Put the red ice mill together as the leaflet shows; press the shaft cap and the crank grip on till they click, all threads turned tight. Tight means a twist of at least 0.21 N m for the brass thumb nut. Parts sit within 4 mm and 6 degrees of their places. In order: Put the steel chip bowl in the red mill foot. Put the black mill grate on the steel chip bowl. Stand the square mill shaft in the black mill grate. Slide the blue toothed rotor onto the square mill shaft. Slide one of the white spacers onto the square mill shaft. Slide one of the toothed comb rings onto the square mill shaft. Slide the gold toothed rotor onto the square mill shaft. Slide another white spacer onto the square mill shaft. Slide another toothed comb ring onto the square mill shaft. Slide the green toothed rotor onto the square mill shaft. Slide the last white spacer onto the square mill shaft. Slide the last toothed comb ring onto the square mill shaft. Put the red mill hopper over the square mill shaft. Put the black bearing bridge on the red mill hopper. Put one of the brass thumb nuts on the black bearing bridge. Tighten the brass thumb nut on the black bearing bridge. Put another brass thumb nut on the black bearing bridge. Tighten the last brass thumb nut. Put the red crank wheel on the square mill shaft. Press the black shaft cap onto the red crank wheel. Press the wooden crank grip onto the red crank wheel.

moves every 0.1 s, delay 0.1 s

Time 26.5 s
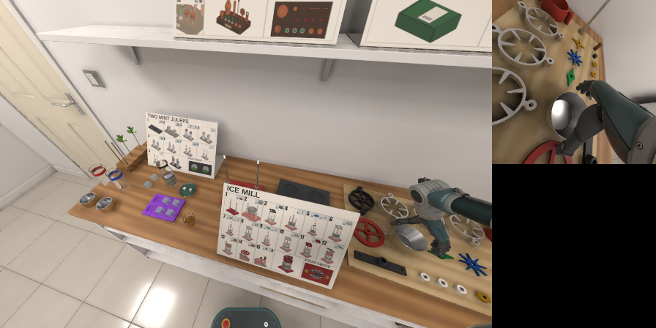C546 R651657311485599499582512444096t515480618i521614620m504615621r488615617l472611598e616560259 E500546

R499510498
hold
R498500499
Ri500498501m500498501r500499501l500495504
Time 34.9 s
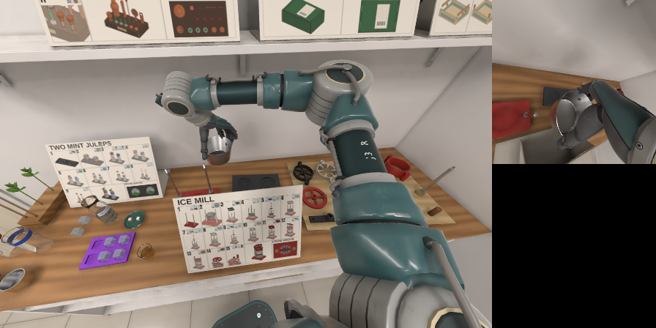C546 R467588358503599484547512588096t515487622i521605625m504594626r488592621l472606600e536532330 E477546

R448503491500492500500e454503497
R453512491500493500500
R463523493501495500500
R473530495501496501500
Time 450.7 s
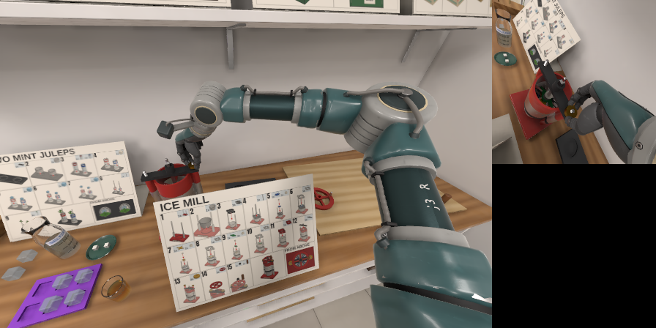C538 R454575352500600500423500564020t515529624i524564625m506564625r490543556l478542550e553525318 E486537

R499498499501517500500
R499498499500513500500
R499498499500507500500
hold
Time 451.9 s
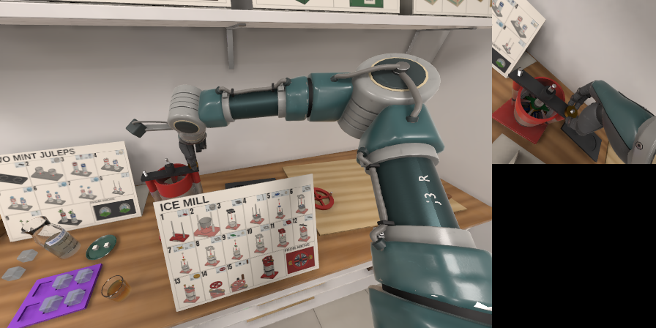C538 R454575352500600501463499593020t513529624i524564625m506564625r490543556l478542550e545517315 E486537

hold
hold
hold
hold
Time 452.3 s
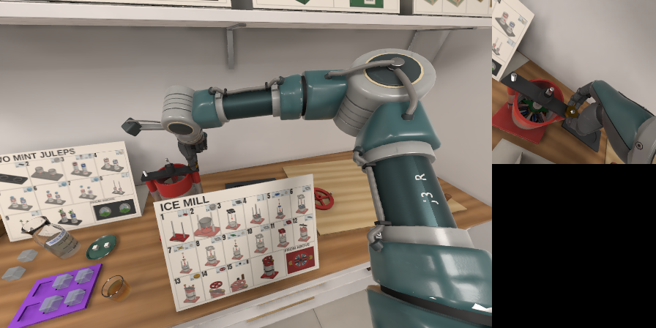C538 R454575352500600501471499596020t513529624i524563625m506564625r490543556l478542550e543516315 E486537

R500499499500507499500
R500499499500513499500
R499499499501517500500
R500499499501517500500t509537484m499482491
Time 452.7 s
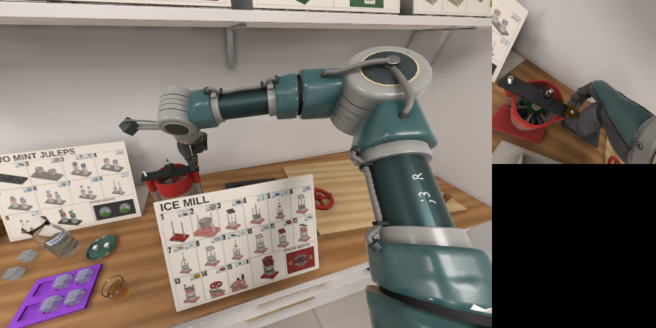C538 R454575352500600501480499598020t513529624i524563625m506564625r490543556l478542550e541515315 E486537

R500499499500517500500
R500499499500516500500e484495497
R500499499500510500500t511537483
hold
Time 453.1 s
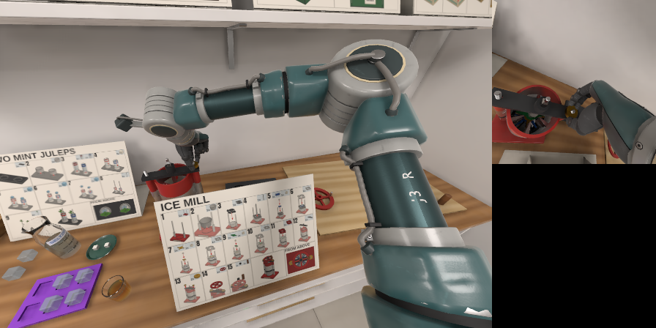C538 R454574352500600501503499600020t512529624i524563625m507564625r490543556l478542550e535513314 E486537

hold
hold
hold
hold
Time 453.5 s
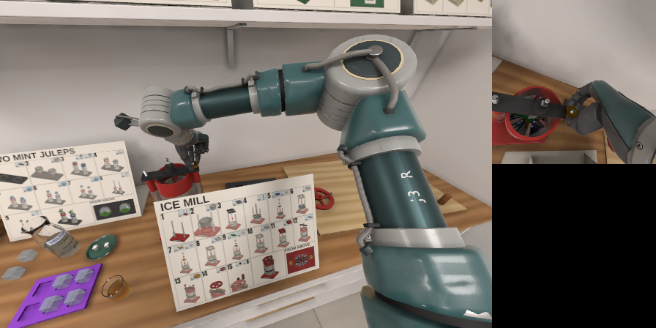C538 R454574352500600501505499600020t514529624i524563625m507564625r490543556l478542550e534512313 E486537

R499499499500507500500
R499499499500514500500
R499499499500517500500
R499499499500515499500
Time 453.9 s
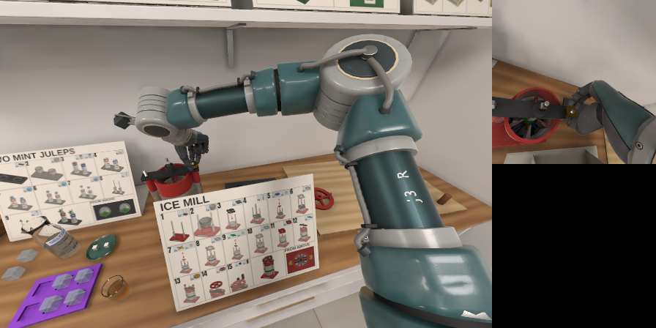C538 R454574352500600501514499599020t513529624i524563625m507564625r490543556l478542550e532512313 E486537

R500499499500510499500
hold
Rt512537483
hold
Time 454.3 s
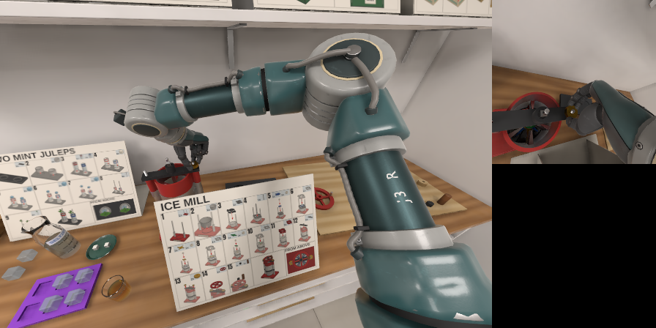C538 R454574352501600501528499596020t513529624i524563625m507564625r490543556l478542550e528512313 E486537

hold
hold
hold
R499499499500507500500
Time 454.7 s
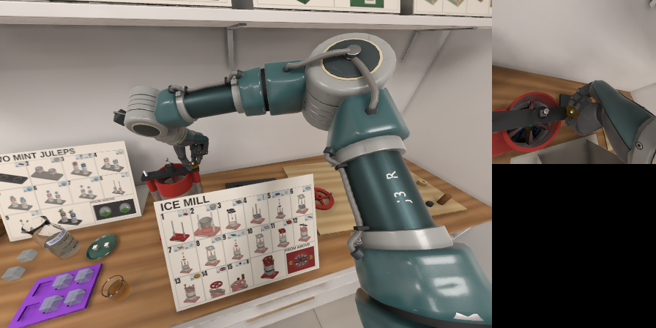C538 R454574352501600501528499596020t514529624i524564625m507564625r490543556l478542550e528512313 E486537

R499499499500514500500
R499499499500517500500e483498497
R499499499500516500500
R500499499501510500500
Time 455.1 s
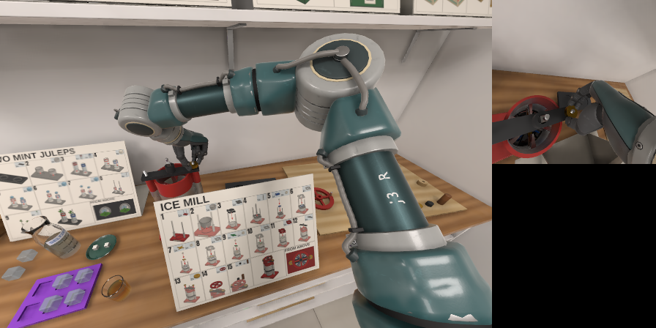C538 R454574352500600500541500591020t514528624i524563625m507564625r490543556l478542550e524512312 E486537

Rt504535484m498480490
hold
Rt500533485m500481490
hold
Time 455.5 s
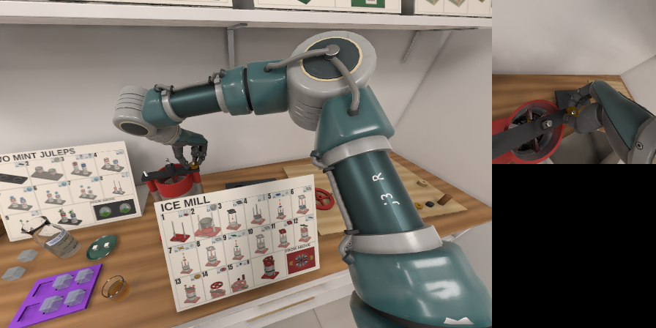C538 R454574352500600501549499587017t521531624i523562625m503564625r490543556l478542550e522512311 E486537

hold
Rt498533485i498483493
hold
hold
Rt496533485i497484493
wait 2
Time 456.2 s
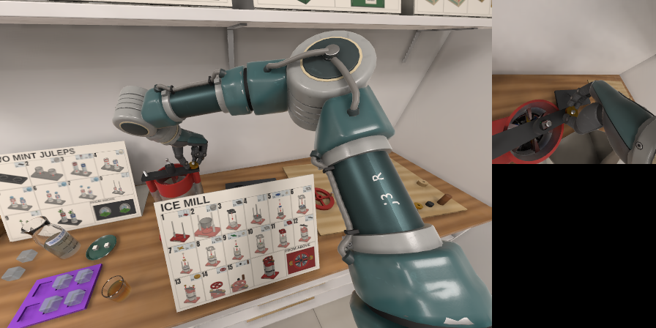C538 R454574352500600501549499587017t522531624i525561625m507564625r490543556l478542550e522511311 E486537

hold
Rt495533485i497485494
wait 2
Rt494533485
Rt498529488i497487495m498483492
Rt496514496i498494498m499492497
Rt500499500i500501500m501500500
Rt500499500m501501500
Rt500499500i500501500m501501500
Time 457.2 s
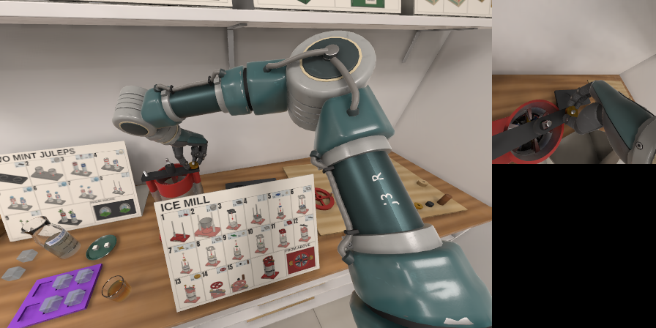C538 R454574352500600501549499587019t521529624i525563625m507565625r490543556l478542550e522511311 E486537

Rt499499500i500501500m500502500
Rt499497500i500503500m500503500
Rt496493500i499507500m499506500r500498504l500498504
Rt494494500i499507500m499504500r500499503l501497504
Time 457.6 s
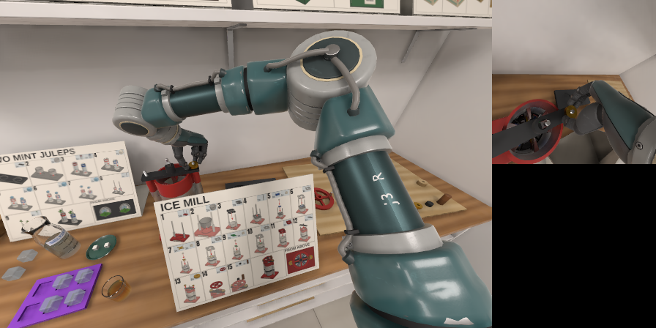C538 R454574352500600501549499587026t522526624i525566625m508568625r490543556l478542550e522511312 E486537

Rt495497500i499504500r500498507l500499504
Rt497500500r500500504l500500502
R499500498500495500500r500500504l500500502
R499500498500488500500r500500502
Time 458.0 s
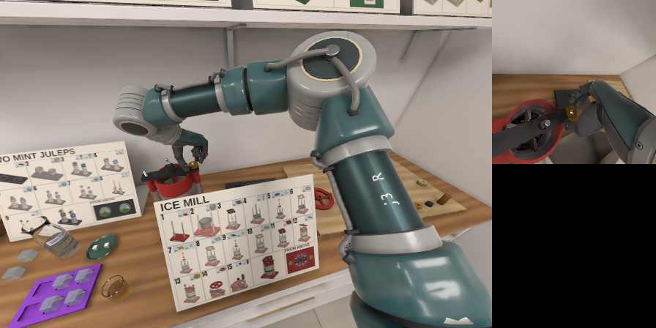C538 R454574352500600501549499587035t516522624i524571625m507572625r490541563l478540555e522512312 E486537

R500499499500474500500t499500500r500500502l501500502
R500499499500460500500r500500502e538503505
R500499499500451500500l500500502
R500499499500448500500r500499501l500500502
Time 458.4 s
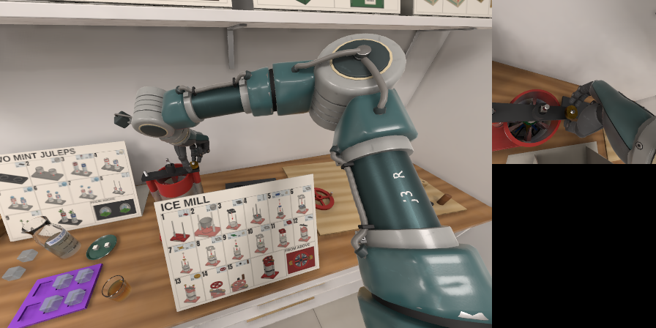C538 R454574352500600501508499600034t515522624i524571625m507572625r490541565l479540557e531512313 E486537

R500499499500448500500e546521507
R500500499500448500500
R499499498500457501500l501499501
R499499499500470501500
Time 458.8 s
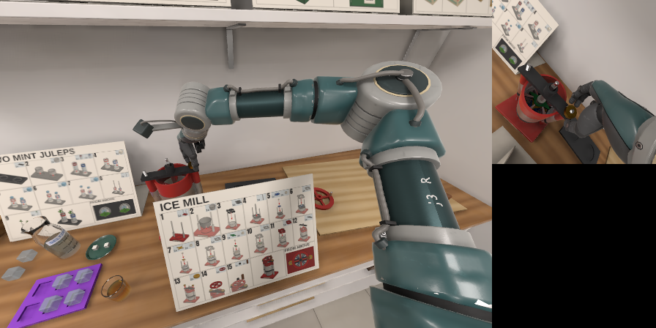C538 R454574352501600501440500580034t515522624i524571625m507572625r490540566l478540559e548519316 E486537

R499499499500484501500e508509502
hold
hold
Rt500501500m500498500
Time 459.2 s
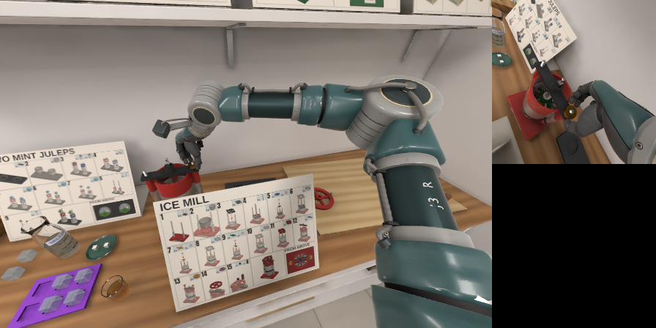C538 R454574352500600501425500566034t515522624i524571625m507572625r490540566l479539560e553524317 E486537

Rt500505500i500496500m500495500
Rm500495500
Rt500505500i500496500m500494500
Rt500505500i500496500m500494500
Rt500499500i500496500m500499500
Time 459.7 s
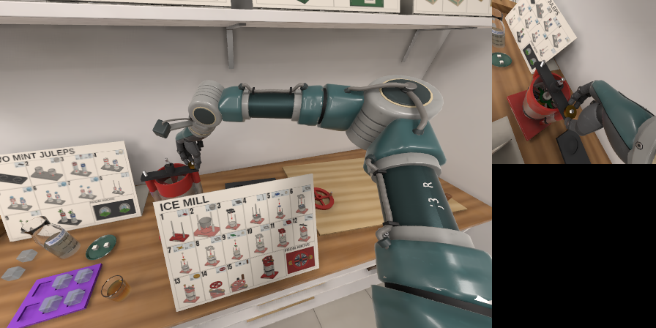C538 R454574352500600501425499566025t515526625i524567625m507566626r490540566l479539560e553524317 E486537

Rt500499500i500495500
Rt501511497i499496499m499493497l500500499
Rt502526492i498490497m499486495r500500497l500500498
Rt503529490i498488496m499485494l501500497
Rt502527490i498488496r500500497
R499500499500505500500m499485494r500500497l501501497
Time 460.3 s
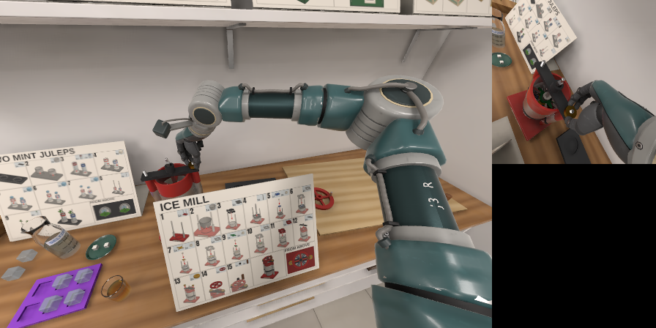C538 R454574352500600501425499566021t515529624i524564625m506565626r490540564l479539558e553524317 E486537

R499500499500513500500r500500497
R499500499500518500500i498488496r500500497l500500498
R499500499501520500500t504529489i498486495m500484493r500500497l500500498
R499499500501515499500t506532487i497485495m500482492l500500498
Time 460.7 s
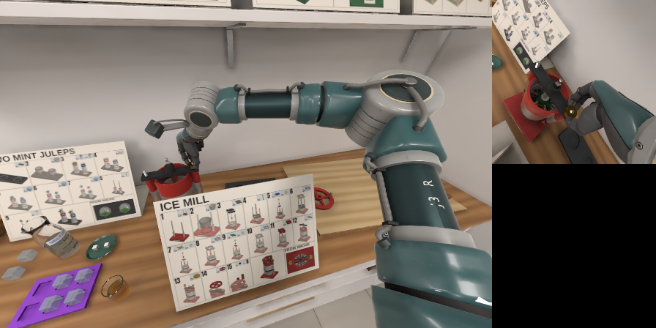C538 R454574352500600501436499577020t513529624i524564625m506564626r490540560l479540555e551522317 E486537

Rt508536485i496484494m499481491r500501498l500501498
R500499500t510536484i496484494m499480491r500501498l500501498
hold
Rt511536484r500501499l500501499
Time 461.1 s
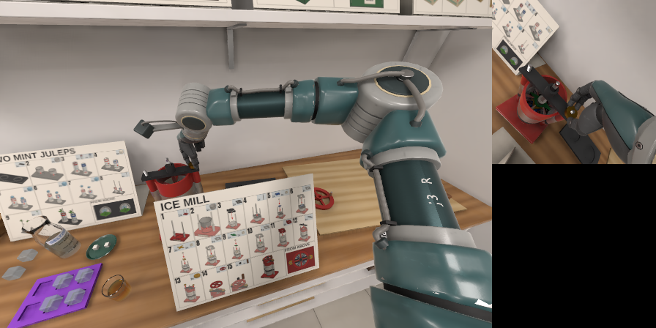C538 R454574352500600501446499584019t510529624i524563625m505564625r490541558l479540552e549519316 E486537

hold
hold
Rt511537484r499501499
hold
hold
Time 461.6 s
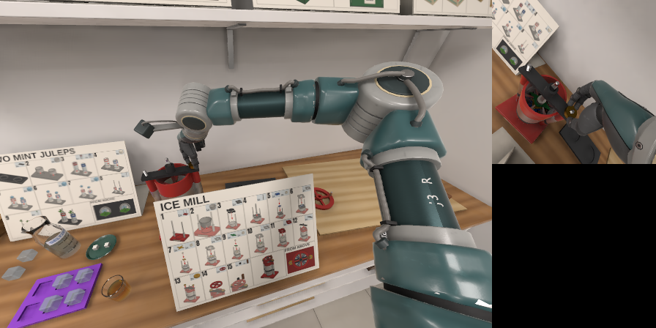C538 R454574352500600501446499584019t512529624i525563625m506563625r490542556l478541551e549519316 E486537

hold
hold
Rt511537483i496483493r500501500
hold
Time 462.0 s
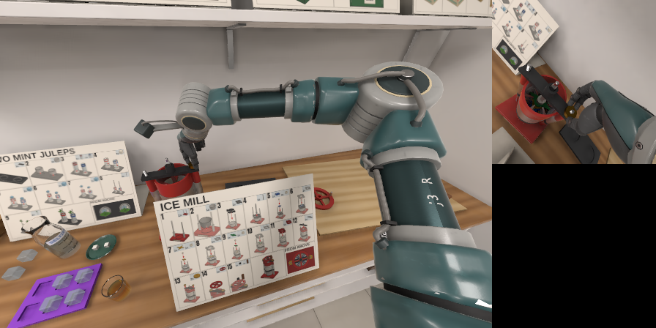C538 R454574352500600501446499584019t512529624i525563625m506563625r490542556l478541551e549519316 E486537

hold
hold
hold
hold
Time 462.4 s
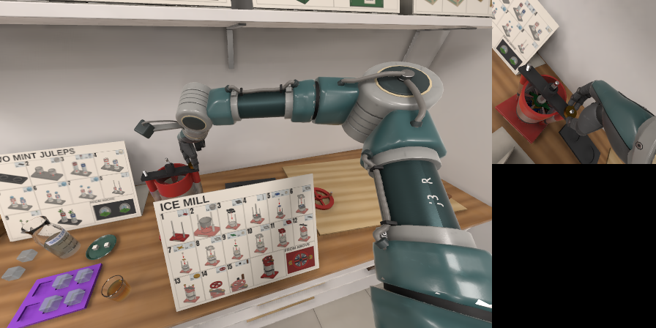C538 R454574352501600501446499584020t513529624i524564625m506563625r490543556l478541551e549519316 E486537

hold
hold
hold
Rt511537483m499482491
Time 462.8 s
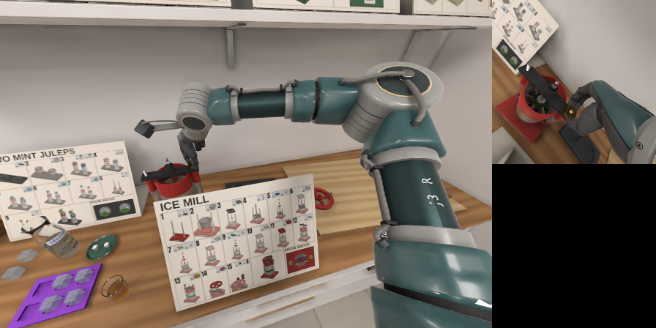C538 R454574352501600501446499584020t513529624i524564625m506563625r490543556l478541551e549519316 E486537

hold
hold
hold
hold
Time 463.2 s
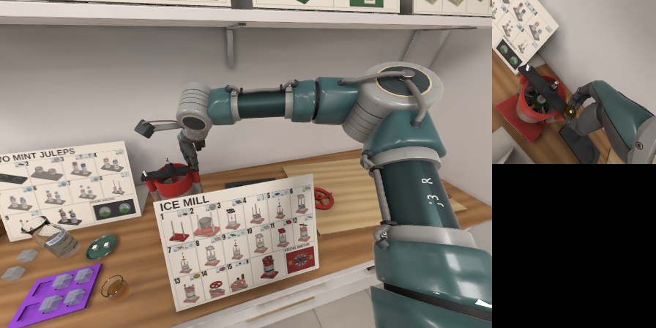C538 R454574352501600501446499584020t514529624i524564625m507563625r490543556l478541551e549519316 E486537

hold
hold
hold
hold
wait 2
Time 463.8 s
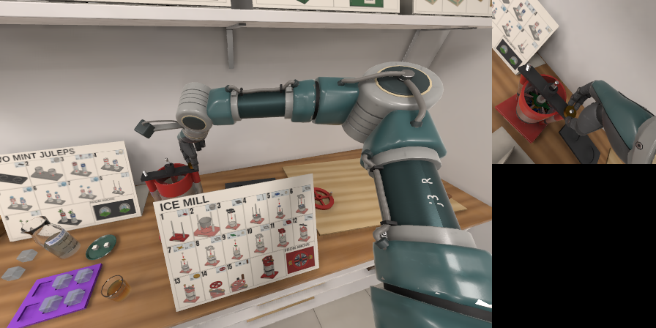C538 R454574352501600501446499584020t515529624i524564625m507563625r490543556l478541551e549519316 E486537

hold
hold
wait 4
R499500498500507500500
R499500498500513500500
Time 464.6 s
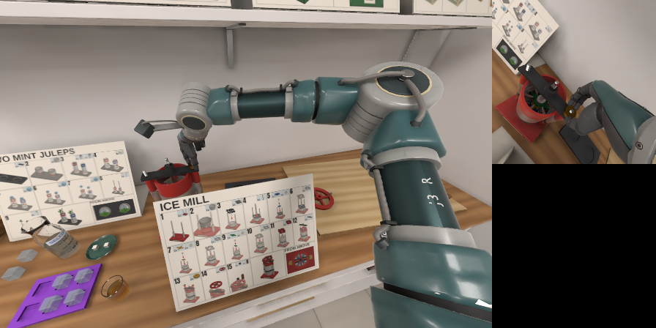C538 R454574352501600501446499584020t515529624i524564625m507563625r490543556l478541551e549519316 E486537

R498500499500516500500e488490497
R498500498500515500500
R498500498500511500500
hold
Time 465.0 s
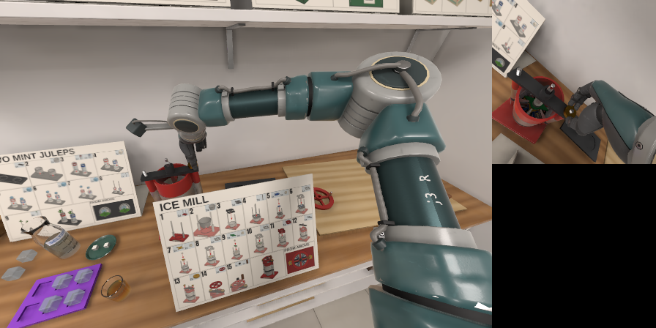C538 R454574352500600501463499593019t513529624i523564625m507563625r490543556l478541551e545516315 E486537

hold
Rt514537482
hold
hold
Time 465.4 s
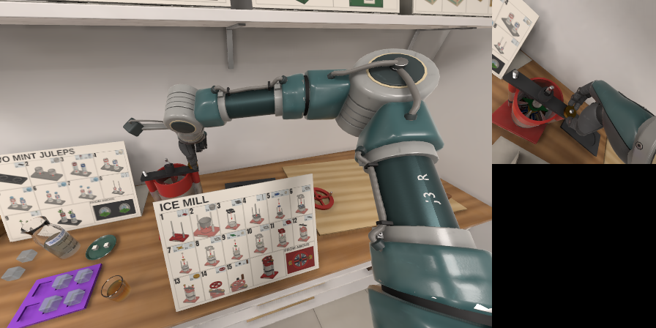C538 R454574352500600501467499594019t512529624i523564625m507563625r490543556l478541551e544516315 E486537

hold
R498500499500504500500
R498500498500508500500
R498500498500511500500
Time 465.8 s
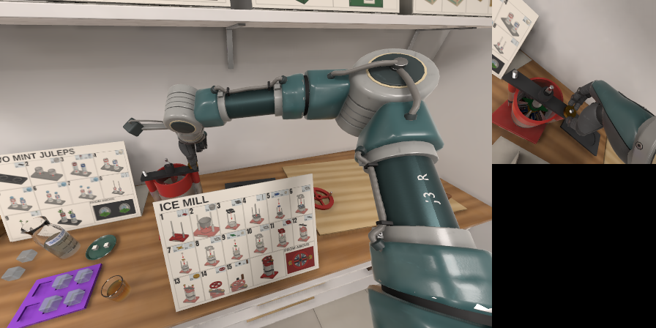C538 R454574352500600501468499595019t513529624i523564625m507563625r490543556l478541551e543516315 E486537

R497500498500511500500
R497500499500507500500
hold
Rt516537482m498482491
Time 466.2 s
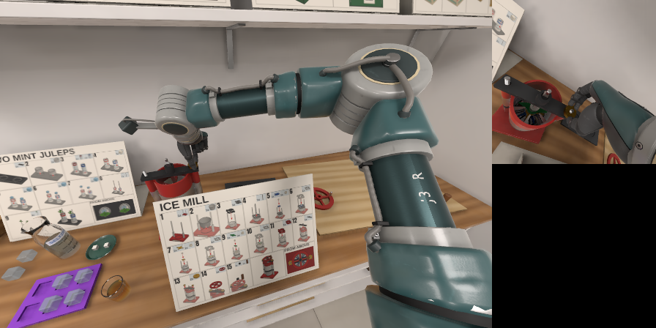C538 R454574352501600501480499598019t512530624i523564625m507563625r490543556l478541551e540514314 E486537

hold
hold
hold
hold
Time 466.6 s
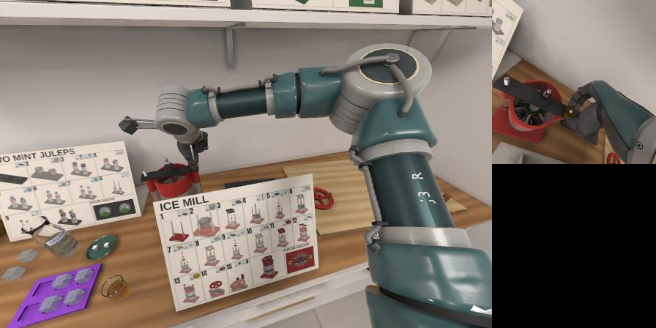C538 R454574353501600501480499598018t512530624i523564625m506562625r490543556l478541551e540514315 E486537

hold
R497500498500506500500
R497500498500510500500
R497500498500508500500
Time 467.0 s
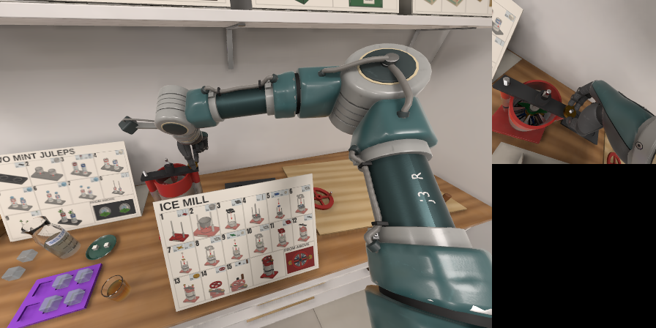C538 R454574353500600501483499598018t512530624i523564625m506562625r490543556l478541551e539514314 E486537

hold
Rt517537482i497482493m499483492
hold
hold
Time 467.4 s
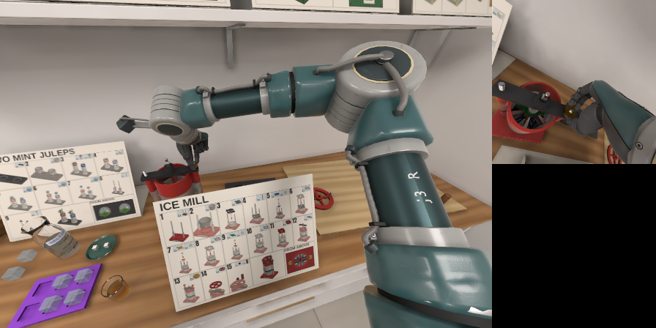C538 R454574352501600501489499599018t512530624i523564625m505562625r490543556l478541551e538514314 E486537

Ri498481493m501485493
hold
R497500499500504500500
R497500499500508500500
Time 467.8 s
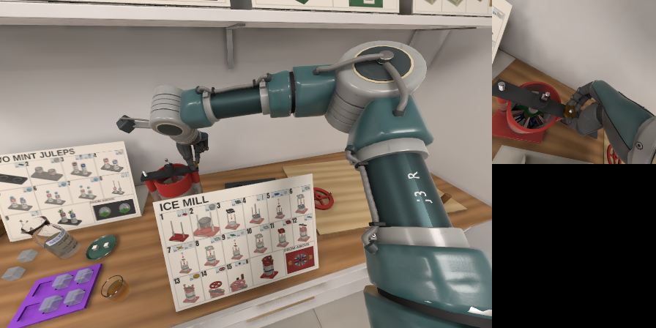C538 R454574352501600501489499599018t513530624i524564625m505561625r490543556l478541551e538514314 E486537

R497500498500509500500
hold
R497500499t517538482
hold
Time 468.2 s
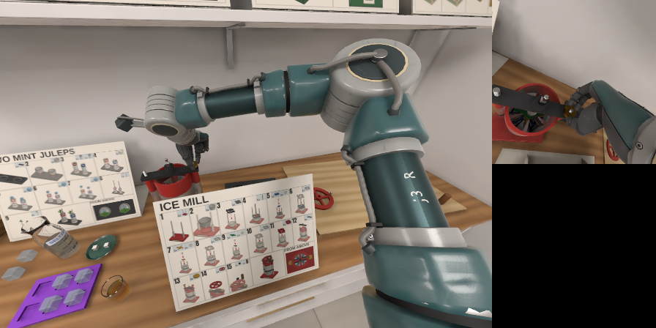C538 R455574352501600501497499600018t512530624i525564625m505562625r490543556l478541551e536513314 E486537

hold
hold
hold
hold
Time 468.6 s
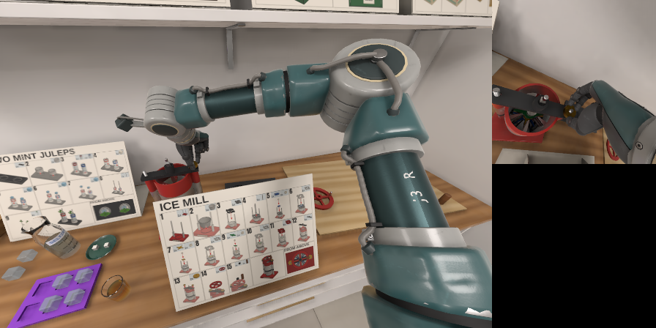C538 R454574353501600501497499600018t513530624i525564625m505561625r490543556l478541551e535513314 E486537

hold
hold
hold
Rt517538481i496480492
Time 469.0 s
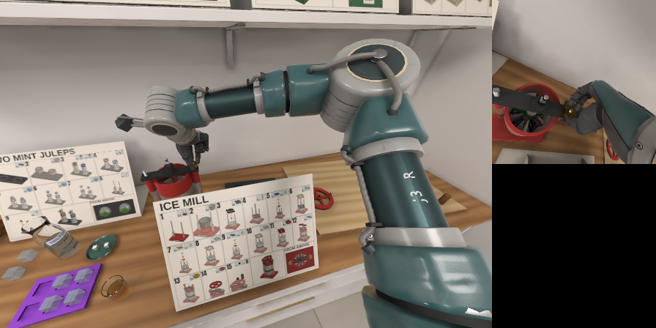C538 R454574353501600501498499600018t513530624i525564625m505561625r490543556l478541551e535513314 E486537

hold
hold
hold
hold
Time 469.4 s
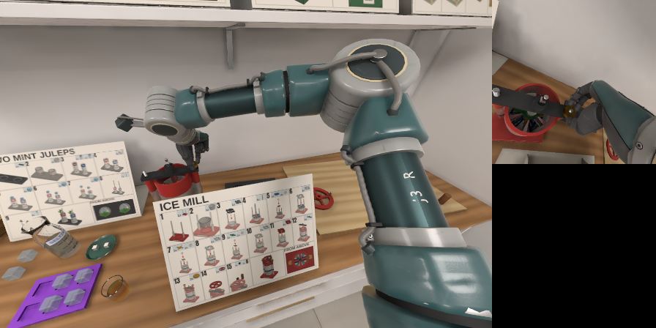C538 R454574353501600501498499600018t513530624i525564625m505561625r490543556l478541551e535513314 E486537

hold
hold
hold
R496500499500506501500
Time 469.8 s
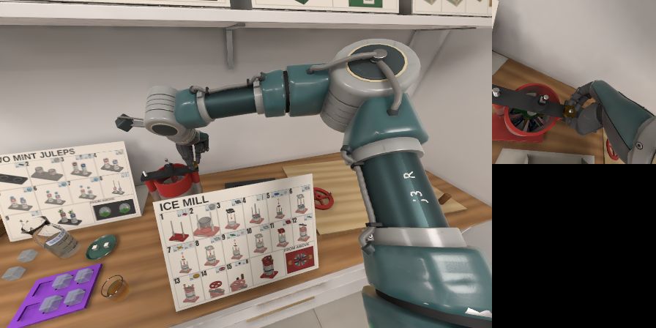C538 R454574353501600501498499600018t513529624i525564625m505561625r490543556l478541551e535513314 E486537

R496500499500510501500e490496498
R496500499500508500500
hold
hold
